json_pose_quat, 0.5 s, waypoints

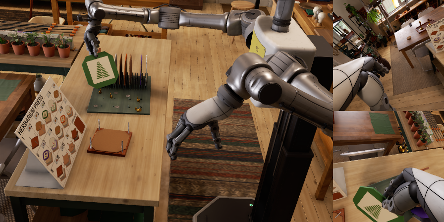R 801 -299 309, -31 42 -85, 52 -67 -52, 0, tips 17 42 134, 25 58 135, 7 56 135, -12 46 60. L 403 615 513, 0 0 -100, -97 -26 0, 104, tips 9 10 133, 25 -112 135, 6 -113 135, -11 -113 131. Base. Camera 507 1358 1107, -3 -83 -55, -100 0 6
{"right": {"position": [0.801, -0.299, 0.309], "rotation": [0.258, -0.911, -0.310, 0.085], "gripper": 0.000, "thumb": [0.017, 0.042, 0.134], "index": [0.025, 0.058, 0.135], "middle": [0.007, 0.056, 0.135], "ring": [-0.012, 0.046, 0.060]}, "left": {"position": [0.403, 0.615, 0.513], "rotation": [0.002, 0.794, -0.608, 0.001], "gripper": 0.104, "thumb": [0.009, 0.010, 0.133], "index": [0.025, -0.112, 0.135], "middle": [0.006, -0.113, 0.135], "ring": [-0.011, -0.113, 0.131]}, "base": [0.000, 0.000, 0.000]}

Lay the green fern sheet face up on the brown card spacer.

{"right": {"position": [0.746, -0.156, 0.217], "rotation": [0.440, -0.894, -0.078, 0.038], "thumb": [0.016, 0.057, 0.128], "index": [0.023, 0.051, 0.133], "middle": [0.006, 0.048, 0.131]}}
